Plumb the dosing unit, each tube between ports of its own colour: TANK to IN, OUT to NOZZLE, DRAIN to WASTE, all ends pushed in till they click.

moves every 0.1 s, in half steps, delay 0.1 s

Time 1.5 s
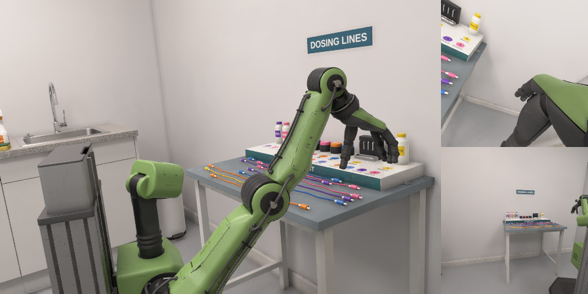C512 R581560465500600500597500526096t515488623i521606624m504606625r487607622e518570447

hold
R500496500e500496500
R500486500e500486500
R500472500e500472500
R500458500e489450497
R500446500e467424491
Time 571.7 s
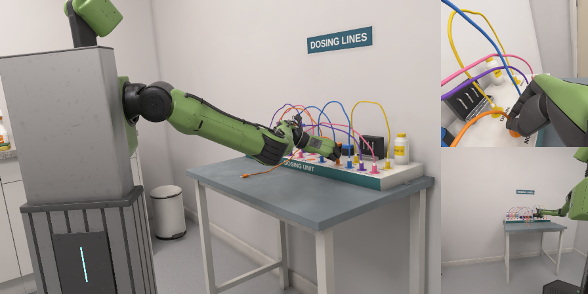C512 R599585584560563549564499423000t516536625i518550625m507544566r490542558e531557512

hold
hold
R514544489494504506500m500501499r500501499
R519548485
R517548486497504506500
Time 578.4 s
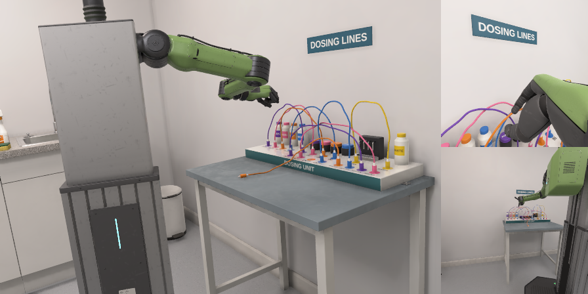C512 R547538665554567551584458467011t515528624i515565625m507543574r490541566e526501585

B526501522
B511501510
R503498492 B494500508
B479500520
B465499537
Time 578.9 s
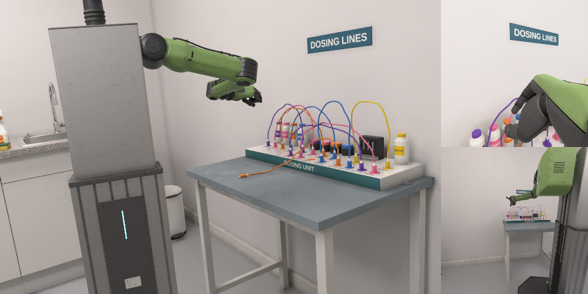C512 R537538680551567554586458472011t515528624i515565625m507543574r490541566e522501595

R498496496 B453498551
B443497562
R497498499 B437496567
B436496568
B438496566
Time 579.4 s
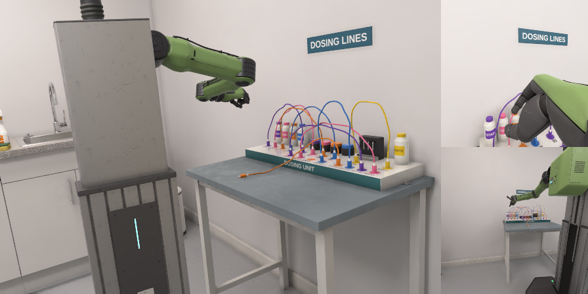C512 R518537677539567563590458489011t515528624i515565625m507543574r490541566e519502592

B442497560
B450498551
B462498539
R500502502 B476499526
R498502504 B490499510
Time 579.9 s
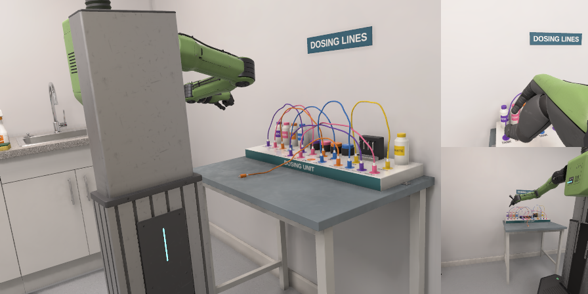C512 R501537671526567569591458506011t515528624i515565625m507543574r490541566e518502588

R498502504
R500502504
hold
R502498498500500500500
hold
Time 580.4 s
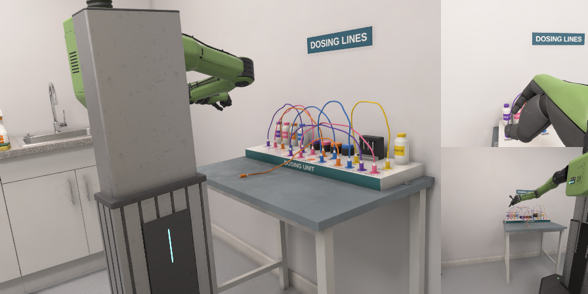C512 R500538671526567569590458507011t515528624i515565625m507543574r490541566e518501588

hold
hold
R500524508496490500500 B500500500
R500552516490478502500
R503586522484466502500
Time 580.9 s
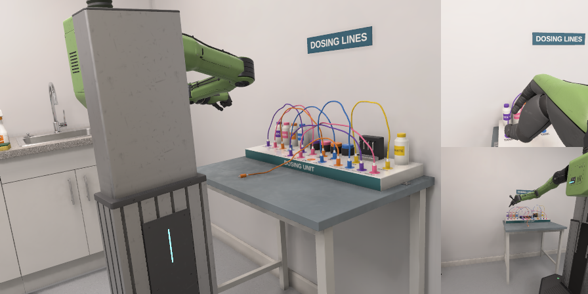C512 R500541672523568569590458511011t515528624i515565625m507543574r490541566e519501587

R505606524478456505500
R508614520474450507500
R510610514474450509500
R512602506474450511500
R514594498472450511500
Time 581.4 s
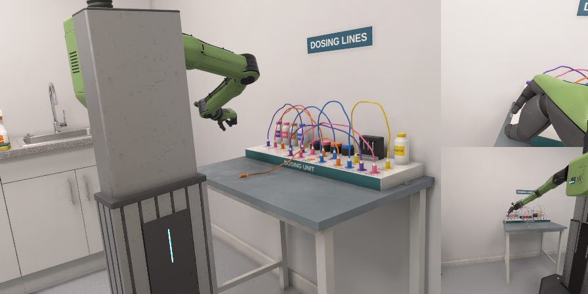C512 R501567677494581558579469553011t515528624i515565625m507543574r490541566e522499584

R520582490474450511500
R524572481476450513500
R525560473478450513500
R527548463482450514500
R531540451484450514500
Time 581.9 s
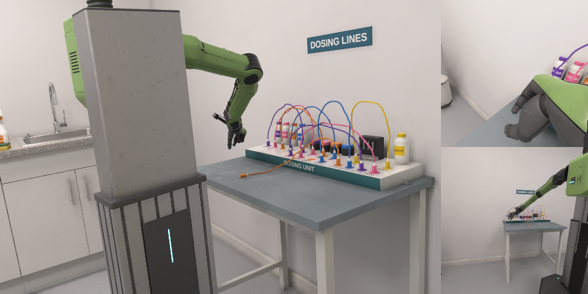C512 R506587671465589530550490586011t515528624i515565625m507543574r490541566e524501580

R533532435486450514500
R534526419490448516500
R534518405492448516500
R533510389494448516500
R531504379496448516500
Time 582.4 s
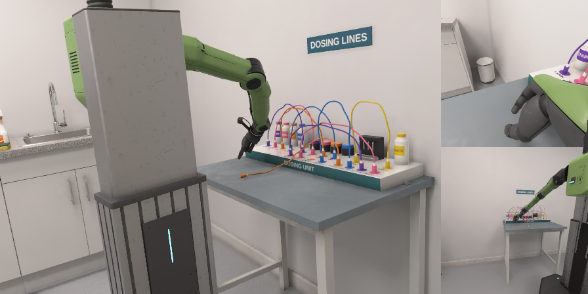C512 R515594651447585502507503600011t515528624i515565625m507543574r490541566e526505574

R531496377500452516500
R529490377500454514500
R525484383500458512500
R520486398502466510500
R504510432504482504500
